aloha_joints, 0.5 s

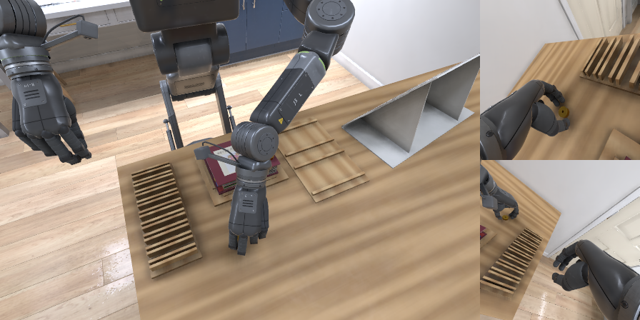R joints 95 75 -95 128 -121 67 -120, 422 -289 197, 0 0 -100, 100 1 0, 10, tips 15 34 124, 24 59 125, 7 59 125, -10 40 66, -22 39 60. L joints 75 9 -102 62 52 -41 49, 598 -33 7, 2 -1 -100, -91 42 -2, 34, tips 15 -22 125, 24 -71 125, 6 -71 125, -10 -41 66, -21 -39 60. Torso joints 324. Base. Camera 807 -101 556, -59 19 -79, 31 95 0
[1.317, 0.150, -1.776, 1.080, 0.916, -0.707, 0.858, 0.36, 0.015, -0.022, 0.125, 0.024, -0.071, 0.125, 0.006, -0.071, 0.125, -0.010, -0.041, 0.066, -0.021, -0.039, 0.060, 1.656, 1.310, -1.654, 2.242, -2.118, 1.175, -2.101, 0.11, 0.015, 0.034, 0.124, 0.024, 0.059, 0.125, 0.007, 0.059, 0.125, -0.010, 0.040, 0.066, -0.022, 0.039, 0.060, 0.324, 0.000, 0.000, 0.000]

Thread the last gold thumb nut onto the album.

[1.313, 0.149, -1.777, 1.074, 0.914, -0.703, 0.856, 0.19, 0.015, -0.032, 0.124, 0.024, -0.061, 0.125, 0.006, -0.066, 0.125, -0.010, -0.041, 0.066, -0.021, -0.039, 0.060, 1.655, 1.309, -1.655, 2.239, -2.117, 1.173, -2.102, 0.10, 0.016, 0.034, 0.125, 0.024, 0.059, 0.125, 0.007, 0.060, 0.125, -0.010, 0.040, 0.066, -0.021, 0.039, 0.059, 0.324, 0.000, 0.000, 0.000]
